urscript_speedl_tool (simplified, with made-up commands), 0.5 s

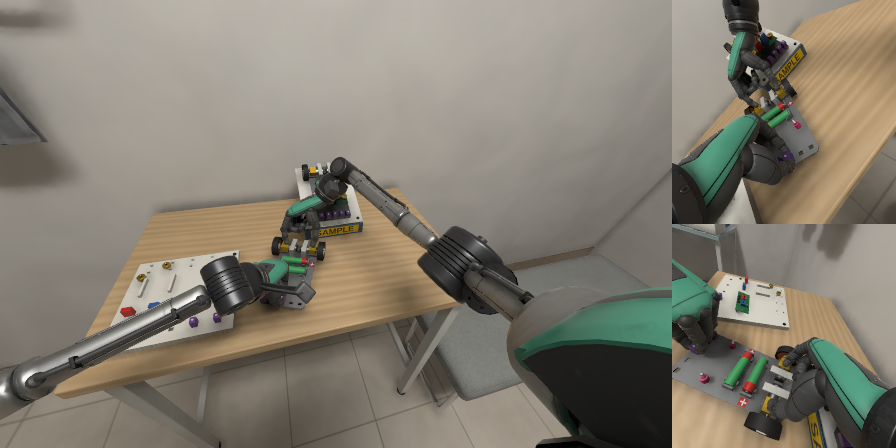R -82 445 473, -5 94 -33, -99 0 13, 36, tips 15 12 124, 15 83 126, 6 43 75, -10 40 66, -21 39 59. L -105 464 311, 3 100 4, -12 5 -99, 1, tips 16 -36 124, 16 -58 125, 7 -45 63, -10 -43 56, -22 -42 51. Base. Head -24 34. Camera 1347, 2 63 78, 100 -3 0

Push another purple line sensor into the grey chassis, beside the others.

right: speedl(in_tool([0.000, 0.000, 0.000, 0.00, 0.00, 0.00]), a=5)
right: rq_move(198)
right: set_thumb([0.001, -0.001, 0.002])
right: set_index([0.000, 0.000, 0.000])
right: set_middle([0.000, 0.000, 0.000])
right: set_ring([0.000, 0.000, 0.000])
right: set_little([0.000, 0.000, 0.000])
left: speedl(in_tool([0.003, -0.002, -0.024, 0.00, 0.00, 0.00]), a=5)
left: rq_move(255)
left: set_thumb([0.000, 0.000, 0.000])
left: set_index([0.000, 0.000, 0.000])
left: set_middle([0.000, 0.000, 0.000])
left: set_ring([0.000, 0.000, 0.000])
left: set_little([0.000, 0.000, 0.000])
set_base([0.000, 0.000, 0.000])
set_head([0.00, 0.00])
